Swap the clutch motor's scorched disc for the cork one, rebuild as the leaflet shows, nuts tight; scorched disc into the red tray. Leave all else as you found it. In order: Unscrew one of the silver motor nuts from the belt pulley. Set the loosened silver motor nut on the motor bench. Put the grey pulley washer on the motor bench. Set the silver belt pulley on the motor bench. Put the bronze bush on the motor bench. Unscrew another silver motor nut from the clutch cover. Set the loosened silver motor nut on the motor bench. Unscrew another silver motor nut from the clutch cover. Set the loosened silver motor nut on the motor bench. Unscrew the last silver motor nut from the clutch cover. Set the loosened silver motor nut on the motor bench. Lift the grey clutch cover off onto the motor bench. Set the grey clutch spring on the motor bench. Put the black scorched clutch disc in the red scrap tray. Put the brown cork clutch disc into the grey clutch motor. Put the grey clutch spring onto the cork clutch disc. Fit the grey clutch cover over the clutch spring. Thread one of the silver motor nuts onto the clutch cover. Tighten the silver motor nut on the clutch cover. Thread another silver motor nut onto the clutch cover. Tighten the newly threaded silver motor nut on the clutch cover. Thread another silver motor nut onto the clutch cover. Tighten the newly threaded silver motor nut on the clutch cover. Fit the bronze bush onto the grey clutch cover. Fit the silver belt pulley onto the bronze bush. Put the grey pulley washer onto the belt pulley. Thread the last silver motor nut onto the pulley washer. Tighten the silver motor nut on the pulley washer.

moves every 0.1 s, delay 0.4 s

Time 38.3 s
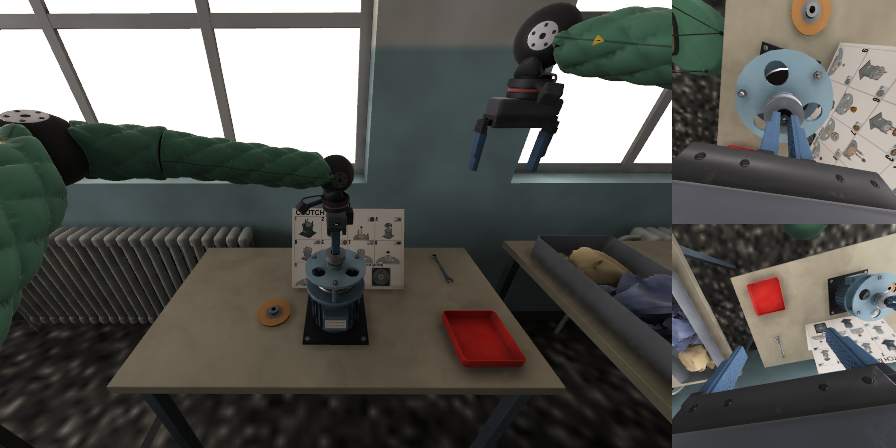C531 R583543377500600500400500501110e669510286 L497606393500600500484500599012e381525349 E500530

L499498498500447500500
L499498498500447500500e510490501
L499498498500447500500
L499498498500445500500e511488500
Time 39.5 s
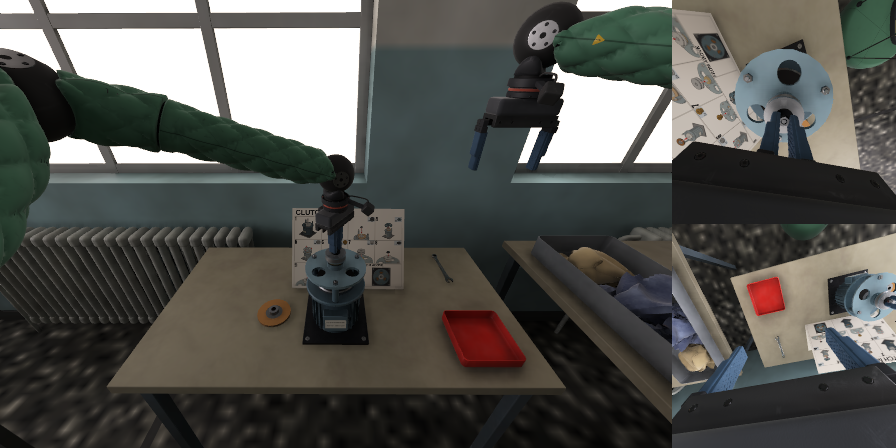C531 R583543377500600500400500501110e669510286 L497606393500600500453500412012e388506345 E500530

hold
hold
hold
L498487498500504500500
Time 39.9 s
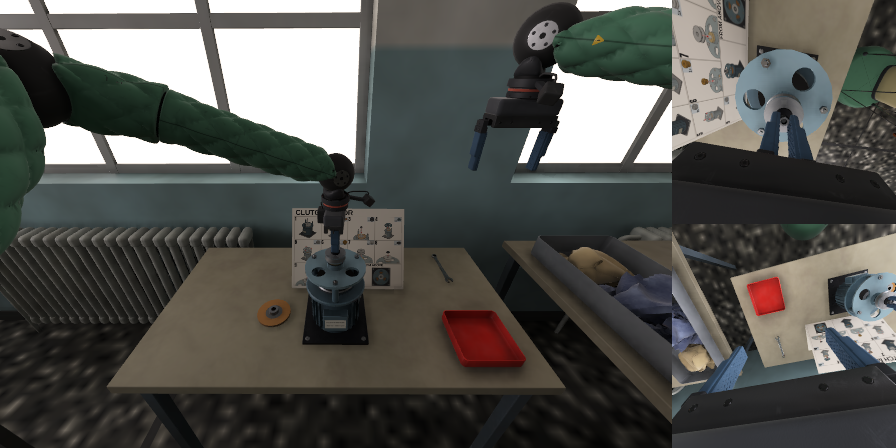C531 R583543377500600500400500501110e669509286 L497605393499600500491500400012e390501344 E500530

L495477496500511500500
L484480488500524499500e482503494
L471489479500535499500e470510491
L460502473500539500500e460517488
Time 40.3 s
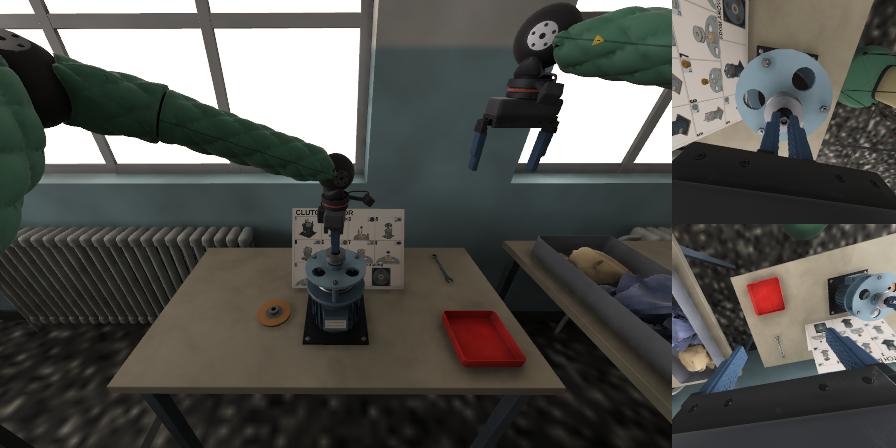C531 R583543377500600500400500501110e669509286 L497605392499600500489500401012e390502344 E500530

L454513469500540501500e456522486
L452519468500541500500e455525484
L455523469500540500500e458526483
L458530470500540501500e463529485
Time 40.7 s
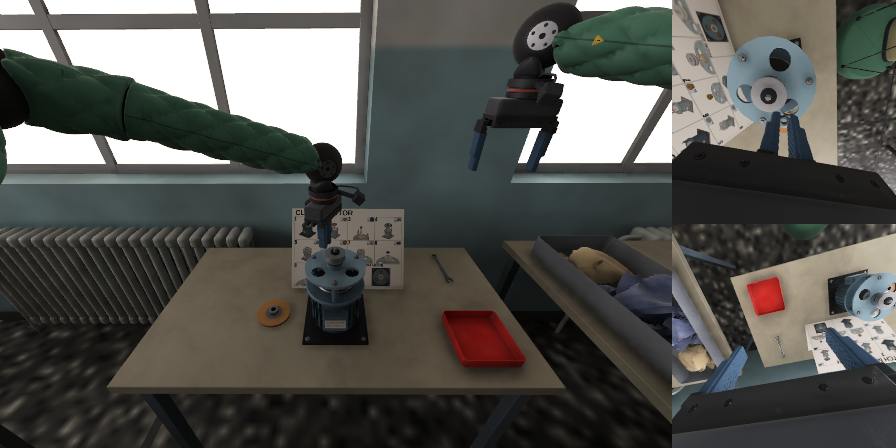C531 R583544377500600500400500501110e669509287 L488598386500600500451500413012e380501340 E500530

L462536473499540501500e468531488
L468542477499540501500e475532492
L473549481500540500500e482533496
L479553485500540500500e488533501
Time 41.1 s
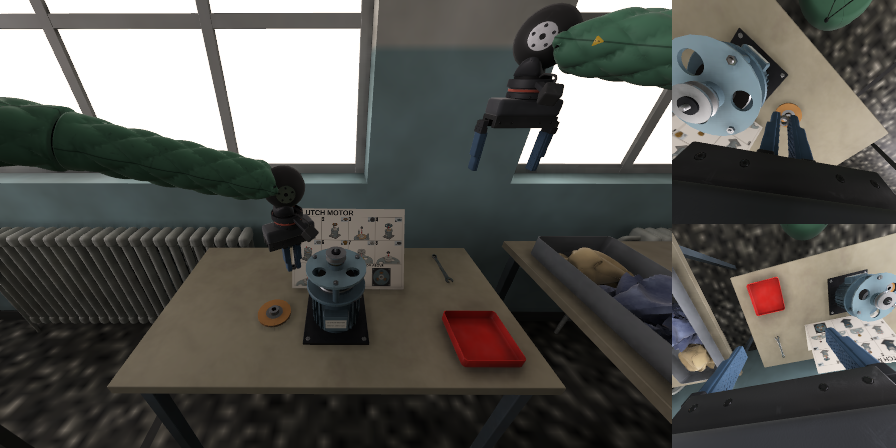C531 R584543377500600500400500501110e670510287 L469608373501600501409501459012e359510331 E500530

L484556488500541500500e494533506
L489557491500541500500e502531511
L492557494501540500500e508529514
L496558497501540500500e511529517
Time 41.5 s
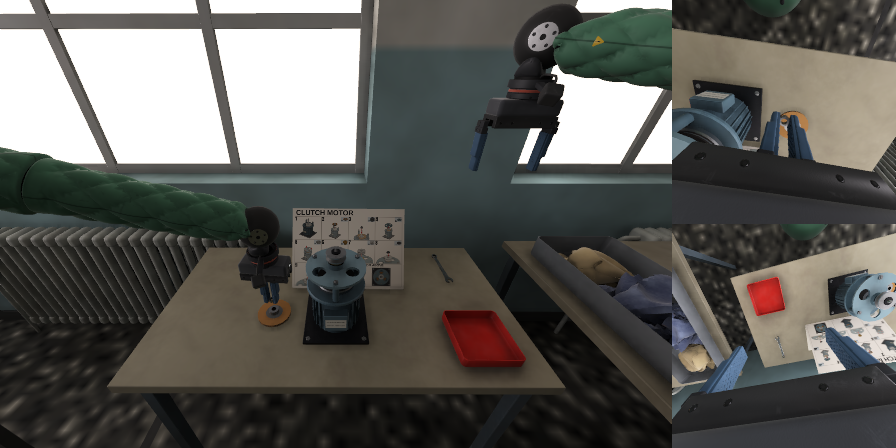C531 R584544378500600500400500501110e670510287 L456628364500600500402500519012e346523325 E500530

L498557498500538500500
L499548499500525500500e507541512
L499535499501510500500e496545502
L499522498501503499500e495538498
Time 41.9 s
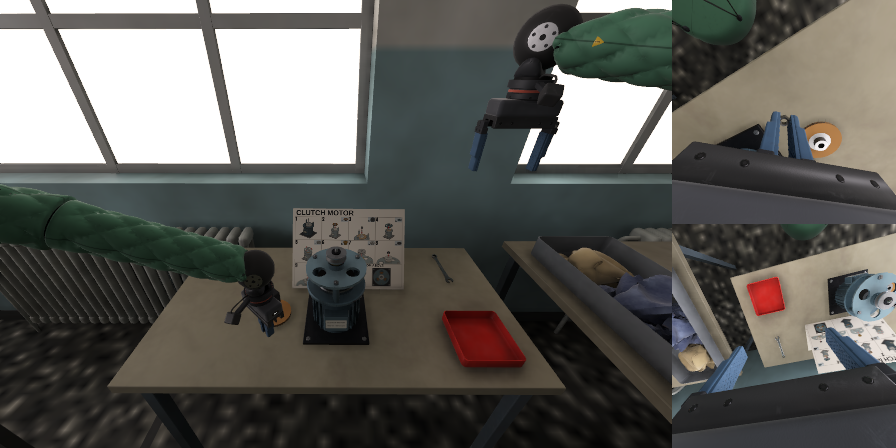C531 R584544377500600500400500501110e670510287 L451654361500600500431500573012e345536328 E500530

L499511498e497525498
L499504499
hold
hold
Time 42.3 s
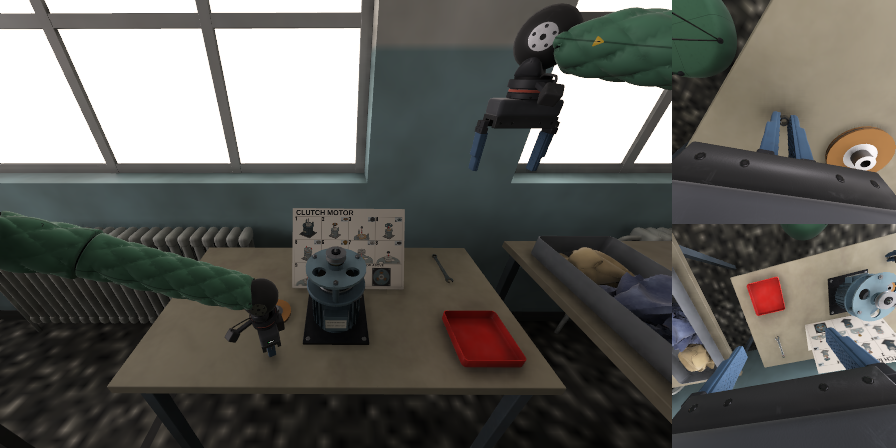C531 R584544377500600500400500501110e670510286 L451674361500600499457500590012e347552332 E500530

hold
L499499499500500500514
L499499499
hold
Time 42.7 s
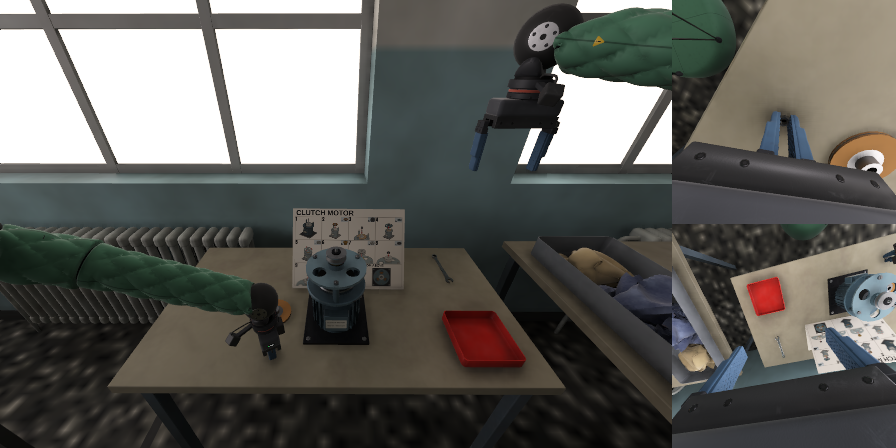C531 R584543377500600500400500501110e670510287 L451676361500600500457500590012e345558331 E500530

hold
L500497499
L500486499
L499472499
